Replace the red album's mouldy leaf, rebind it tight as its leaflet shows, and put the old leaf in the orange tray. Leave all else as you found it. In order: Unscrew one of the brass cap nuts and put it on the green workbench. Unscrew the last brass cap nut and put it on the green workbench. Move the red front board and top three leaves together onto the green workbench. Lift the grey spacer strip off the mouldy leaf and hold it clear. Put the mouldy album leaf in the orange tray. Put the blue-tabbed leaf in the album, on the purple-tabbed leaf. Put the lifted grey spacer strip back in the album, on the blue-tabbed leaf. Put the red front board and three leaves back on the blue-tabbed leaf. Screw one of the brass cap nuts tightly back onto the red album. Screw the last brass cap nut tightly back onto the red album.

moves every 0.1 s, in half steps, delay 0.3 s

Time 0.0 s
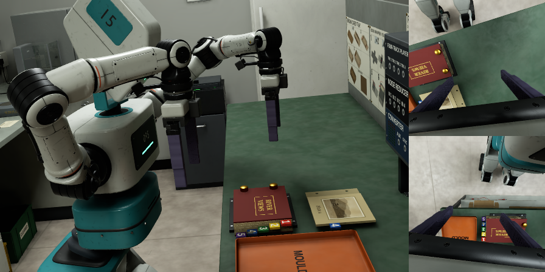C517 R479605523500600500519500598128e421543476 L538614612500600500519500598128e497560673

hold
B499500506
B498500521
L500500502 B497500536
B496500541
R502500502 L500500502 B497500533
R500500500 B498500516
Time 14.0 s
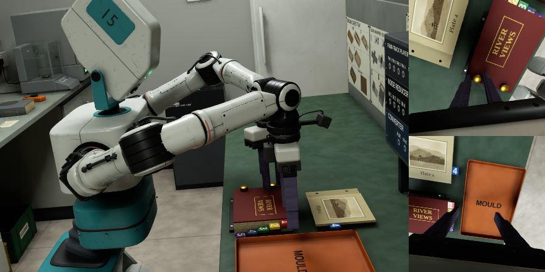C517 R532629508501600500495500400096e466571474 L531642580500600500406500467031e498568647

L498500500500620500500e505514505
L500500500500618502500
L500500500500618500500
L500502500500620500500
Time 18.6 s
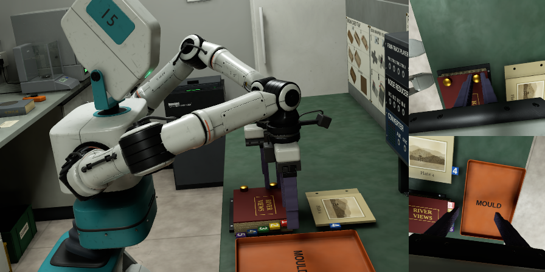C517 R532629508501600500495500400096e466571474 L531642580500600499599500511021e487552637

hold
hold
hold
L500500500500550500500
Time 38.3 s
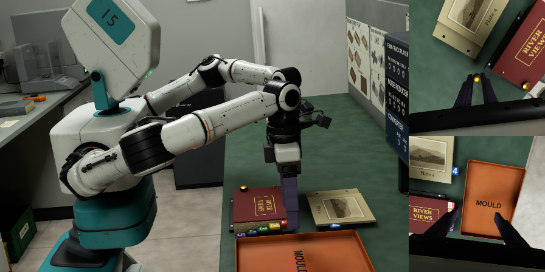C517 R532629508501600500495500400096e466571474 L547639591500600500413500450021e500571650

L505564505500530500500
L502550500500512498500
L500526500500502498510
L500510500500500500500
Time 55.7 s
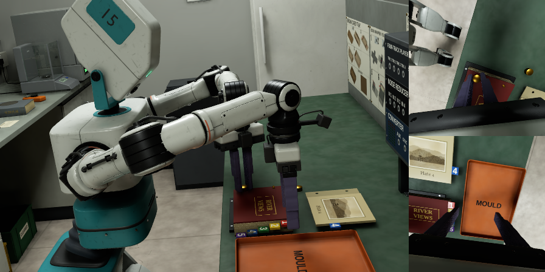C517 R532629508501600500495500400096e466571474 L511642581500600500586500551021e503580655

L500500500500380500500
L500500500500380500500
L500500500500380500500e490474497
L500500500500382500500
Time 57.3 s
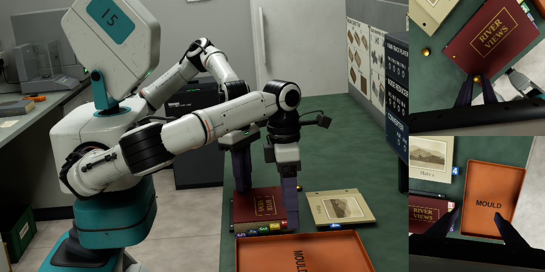C517 R532630508500600500495500400096e466571474 L511642581500600500445500416021e493558652

L498500500500380498500
L498500500502380498500e464464471
L500500500502382500500
L500500500500382500500
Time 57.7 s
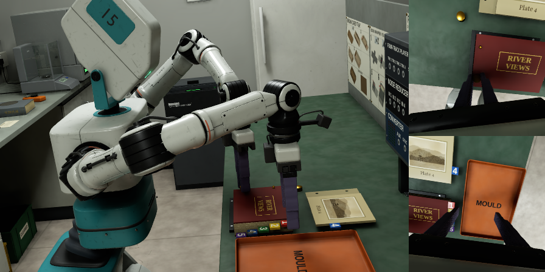C517 R532630508500600500495500400096e466571474 L511641581500600500531500405021e487550648

L500500500500390500510
L500500500500430500500
hold
hold
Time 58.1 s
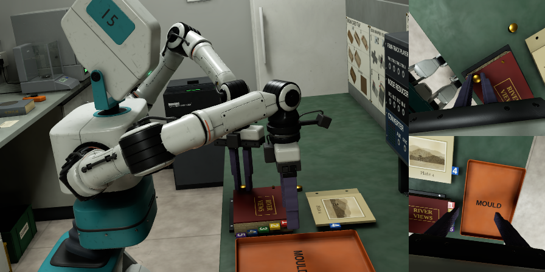C517 R532629508500600500495500400096e466571474 L511641581500600500594500465021e480543642

hold
hold
hold
hold
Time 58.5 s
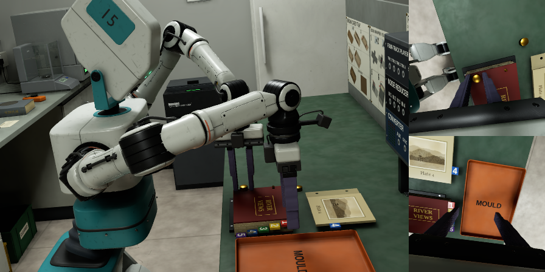C517 R532629508501600500495500400096e466571474 L511641581500600500599500484031e477541640

L500500500500550500500
L500500500500600500500e529520524
L502500500500616500500
L500500500500618500500
L500500500500620500500
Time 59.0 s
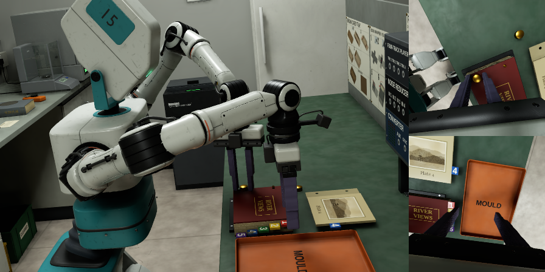C517 R532629508501600500495500400096e466571474 L511641581500600500591500460031e478542641

L500500500500618500500
L500500500500618500500
L500500500500618500500e524530517
L500500500500618500500
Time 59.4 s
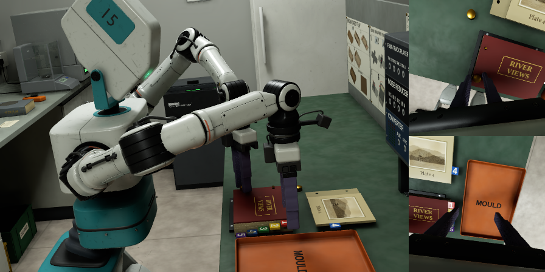C517 R532629508501600500495500400096e466571474 L511641581500600500515500401031e488551648

L500502500500620500500
L500502500500620500500
L500500500500618500500e517530510
L500500500500618500500
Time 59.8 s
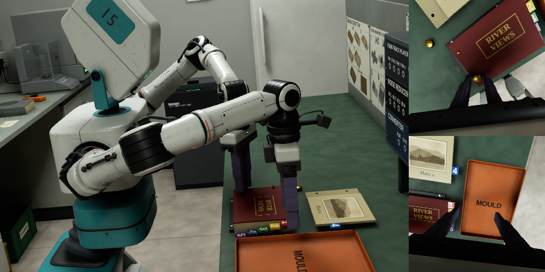C517 R532629508501600500495500400096e466571474 L511641581500600500440501420031e492556651

L500500500500618502500
L500500500500618502500e513526506
L500500500500620500500
L500500500500620500500
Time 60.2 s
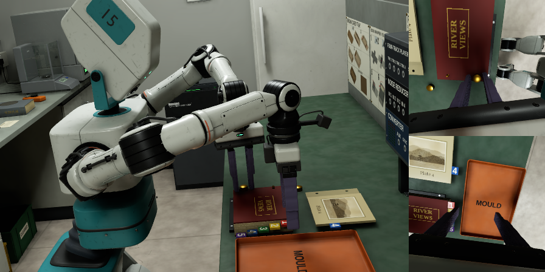C517 R532630508501600500495500400096e466571474 L511641581500600500400500497031e496563654

L500502500500618500500
L500500500500618500500e510522501
L500500500500620500500
L500500500500620500500
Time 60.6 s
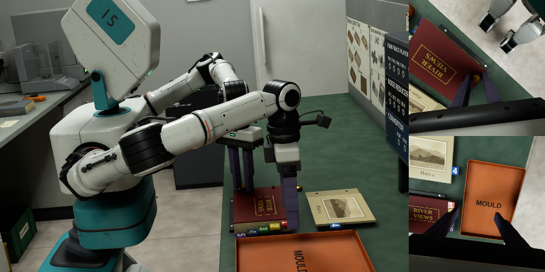C517 R532629508501600500495500400096e466571474 L511641581500600500435500576031e499570655

L500502500500618500500
L500500500500618500500e506518499
L500500500500618500500
L500500500500620500500
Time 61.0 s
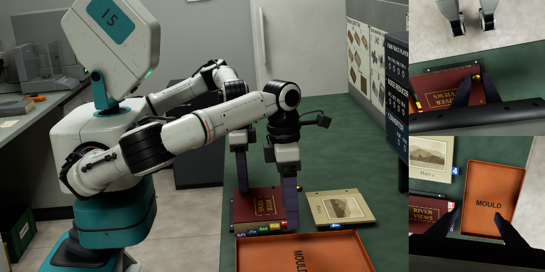C517 R532630508501600500495500400096e466571474 L511642581500600500530501595031e502577656

L500500500500612498469
L500500500500568498500
L500500500500524500500
hold
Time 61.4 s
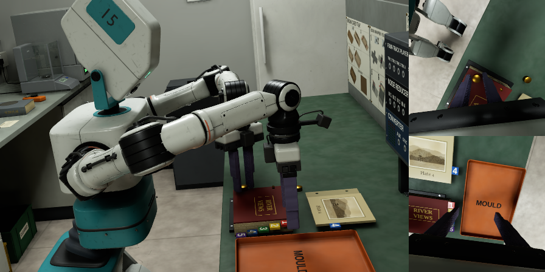C517 R532629508501600500495500400096e466571474 L511641581499600499589501546031e503580656

hold
hold
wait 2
L500500500500450500500e496484497
L500500500500400500500
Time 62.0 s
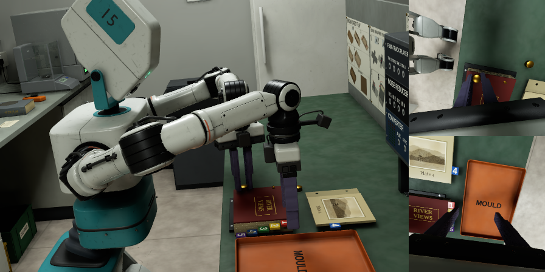C517 R532629508501600500495500400096e466571474 L511641581500600500596500528021e503582656

L500500500500382500500
L500500500502382500500
L500500500502382500500e490472497
L500500500500380500500
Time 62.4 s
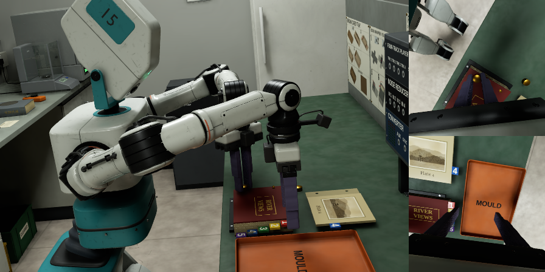C517 R532629508501600500495500400096e466571474 L511641581500600500573500569021e503579656

L500500500500380500500
L500500500500380500500
L500500500500382500500
L500500500500382500500e488472496
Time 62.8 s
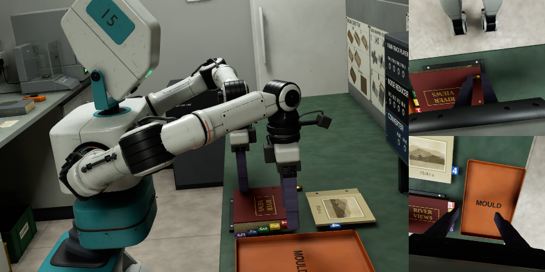C517 R532630508500600500495500400096e466571474 L511641581500600500480500598021e500573655

L500500500500380500500
L500500500500380500500
L500500500500382500500e485468492
L500500500502382500500
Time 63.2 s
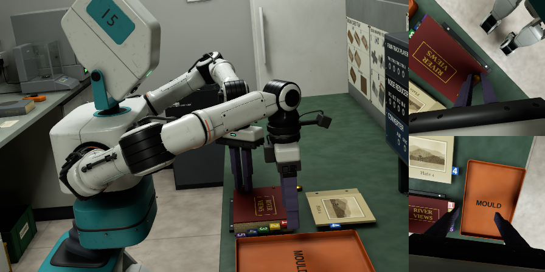C517 R532629508501600500495500400096e466571474 L511641581500600500417500555021e499569655

L500500500502380500500
L500500500500380500500
L500500500500382500500e477466489
L500500500500382500500
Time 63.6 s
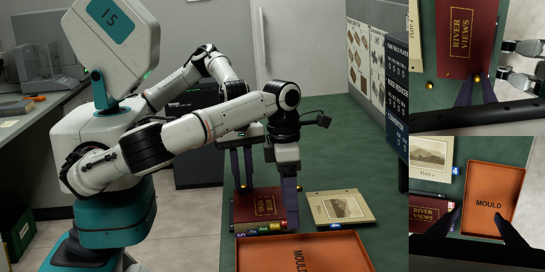C517 R532629508501600500495500400096e466571474 L511641581500600500405500469021e496563654

L498500500500380500500
L498500500500380500500
L498500500502382500500
L498500500502382500500e469464474
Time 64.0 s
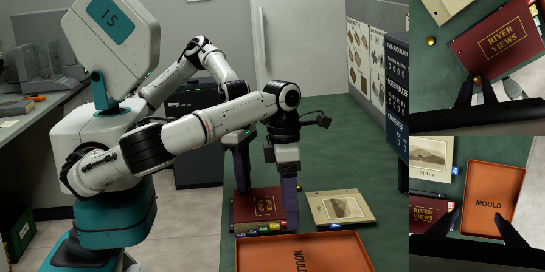C517 R532630508500600500495500400096e466571474 L511641581500600499476499403021e490554651

L500500500502382500500
L500500500502382500500
L500500500500380500500
L500500500500388500510
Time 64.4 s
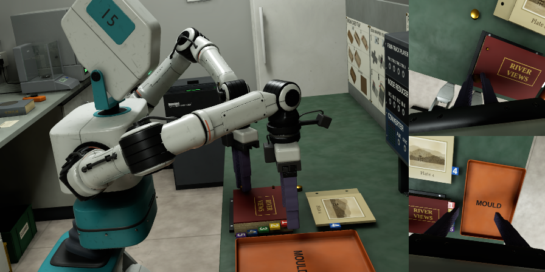C517 R532629508501600500495500400096e466571474 L511641581500600500561500421021e484547646

L500500500502432500500
L500500500502476500500
hold
hold
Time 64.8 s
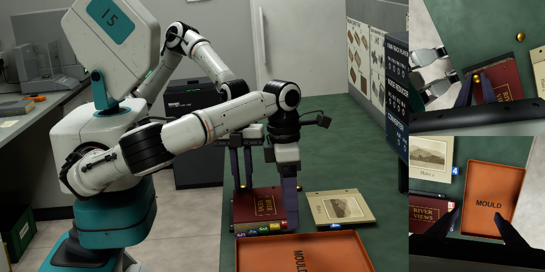C517 R532629508501600500495500400096e466571474 L511641581500600500599500483021e478542640

hold
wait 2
L500500500500550500500
L500500500500600500500
L502500500498618500500e530526528
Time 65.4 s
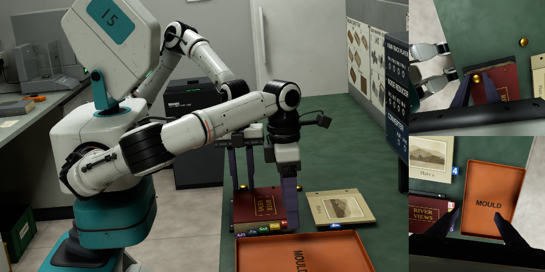C517 R532629508501600500495500400096e466571474 L511641581500600500599500485031e478542640

L502500500498618500500
L500500500500620500500
L500502500500620498500
L500500500500618500500
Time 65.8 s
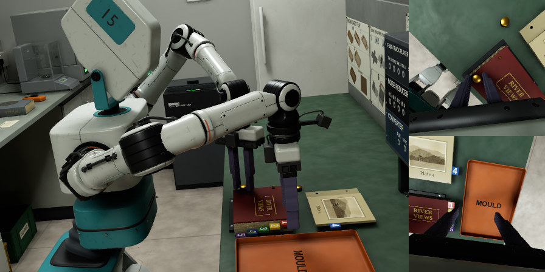C517 R532630508501600500495500400096e466571474 L511641581500600500574500432031e483546645

L500500500500618500500
L502500500500618500500e522530515
L498502500500618500500
L498500500500618500500
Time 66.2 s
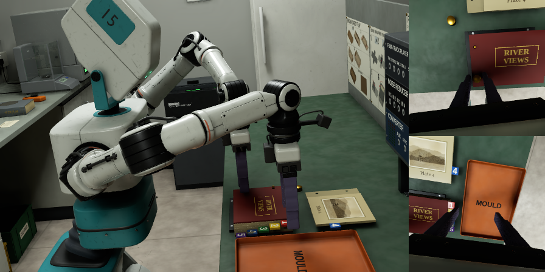C517 R532629508501600500495500400096e466571474 L511641581500600500492500400031e489553650

L500500500500612500469
L500500500500570500500
L500500500
hold
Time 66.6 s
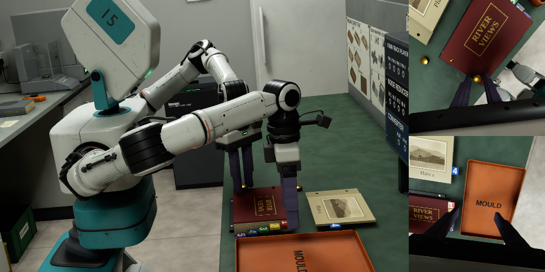C517 R532629508501600500495500400096e466571474 L511641581500600500417500444031e494560653

L500500500500500502500
hold
L500500500500500500500
hold
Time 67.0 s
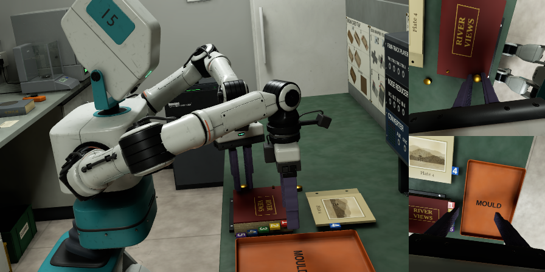C517 R532629508501600500495500400096e466571474 L511641581500600500404500471021e496563654

hold
L500500500500450500500e489482494
L500500500500400500500
L500500500500382500500
L502500500500382500500
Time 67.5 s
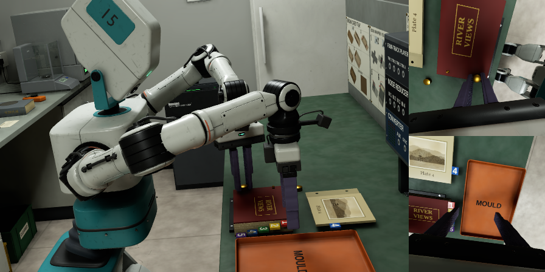C517 R532629508501600500495500400096e466571474 L511641581500600500404500472021e496563654

L502500500500382500500e476462483
L502500500500380500500
L500500500502380498500
L500500500502382500500
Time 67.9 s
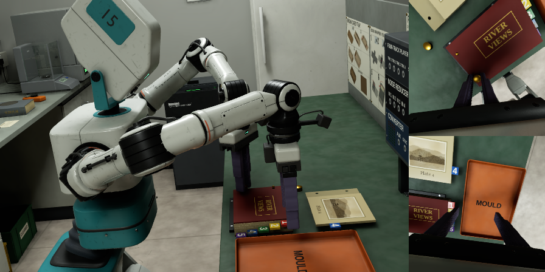C517 R532629508501600500495500400096e466571474 L511641581499600500455500411021e492557652

L500500500500382500500
L500500500500380500500
L500500500500380500500e462468467
L500500500500390500500
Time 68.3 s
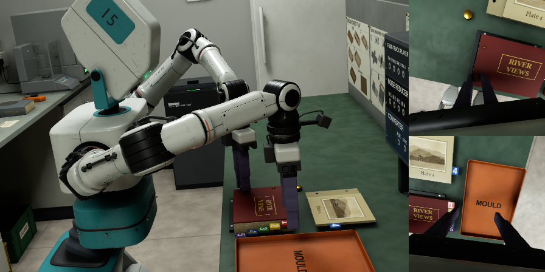C517 R532630508501600500495500400096e466571474 L511641581500600500542500409021e486549647

L500498500500432500500
L500494500500476500500
L500492500
L500492500
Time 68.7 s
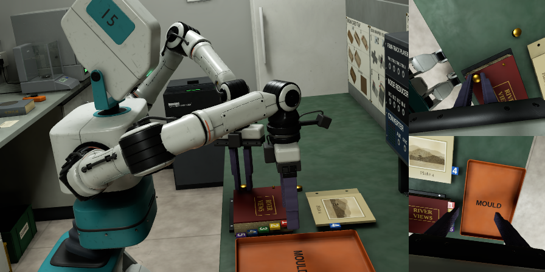C517 R532630508500600500495500400096e466571474 L511641581500600500597500474021e478542641

L500494500
hold
hold
hold
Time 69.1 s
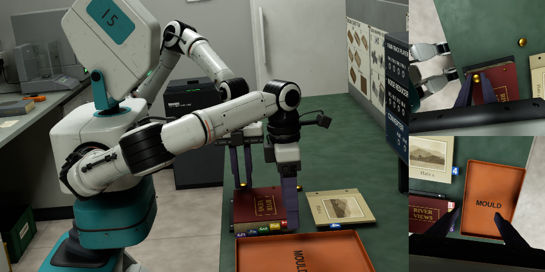C517 R532629508501600500495500400096e466571474 L511640581500600500599500485021e477541641

L511498508500498500500
L524498519500496500500
L539498536500494500500
L554500546502490500500
L562508551500490500500e532526535
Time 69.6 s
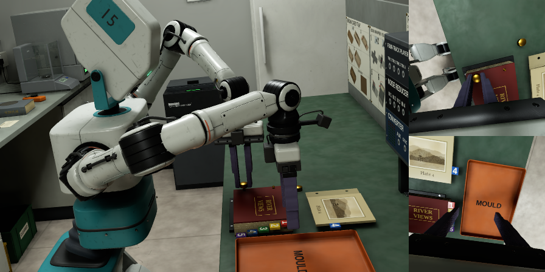C517 R532629508501600500495500400096e466571474 L512639582500600500599500485021e477541641

L560522549500490500500e542540544
L538544533e540542532
L514558512e529532510
L502548500
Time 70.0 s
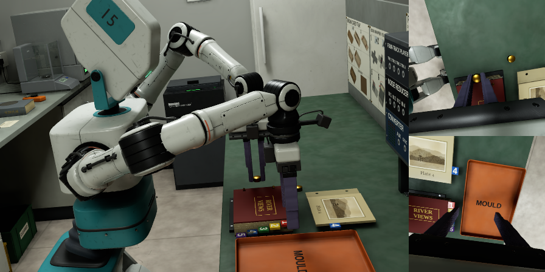C517 R532629508501600500495500400096e466571474 L523640591500600500600500491021e482545647

L500528500500500498510
L500512500
hold
hold
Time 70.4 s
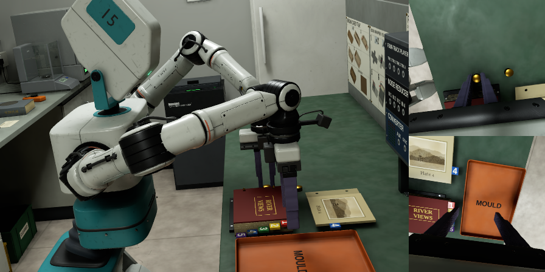C517 R532629508501600500495500400096e466571474 L528650595500600500600500494021e488552651

hold
hold
R504502515 L500480500500506500500
R508506533500500502500 L498458498500514500500
R512510560 L488438484500534500500
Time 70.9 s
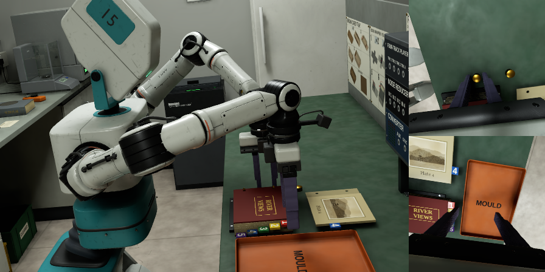C517 R532629508501600500495500400096e466571474 L528651595500600500600500494031e489552651

R517514579500500502500 L472434466500556498494
R520516590500500502500 L451456443502576498500
R521516594500500502500e546492563 L435486427503588496490
R521516594502500502500e543494567 L431500416503594496500
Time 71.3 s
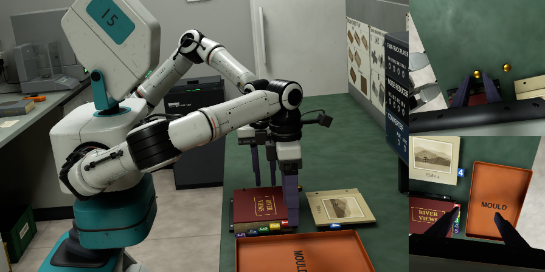C517 R534631516499600500495500400096e470571477 L527643593500600500598500481031e487550652

R521518594502500502500 L429500416503594496495
R519518594 L429502416502594498500
R518522587500500502500 L431506418502592498500
R509536564 L447522430502576498500
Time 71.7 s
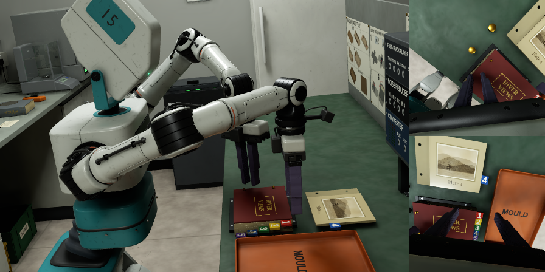C517 R538634536497600500495500400096e480570491 L514638579503600500568498426021e486549646

R501550538 L465538449500554498500
R498548516 L486544472500528498500
R497536506 L499540492500510500497
R494518499 L506526499
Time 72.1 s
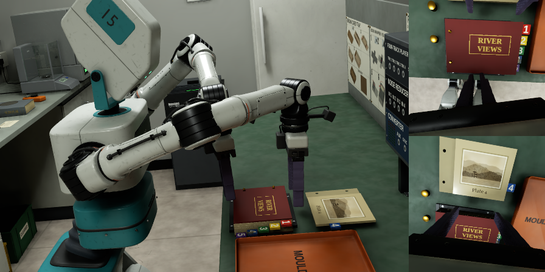C517 R542640554495600499495499400096e488572505 L500640562505600501508500400016e487553633

R492506499 L510508501
R490500501 L512498502
R490500503 L512496502
R486502502 L516496500
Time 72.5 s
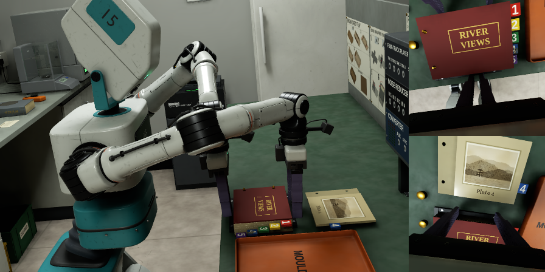C517 R541648556496600500495499400096e489575505 L499648558506600500494501400013e489557629

R479502503 L520496501
L522496501
R479502503 L522496501499498494500
hold
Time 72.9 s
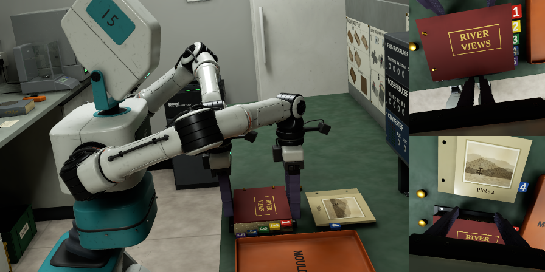C517 R540648556498600500495500400096e488575503 L500648558504600500494500400013e490558629

hold
R479492503 L522484501
R479480503 L522472501
R479470503 L522464499
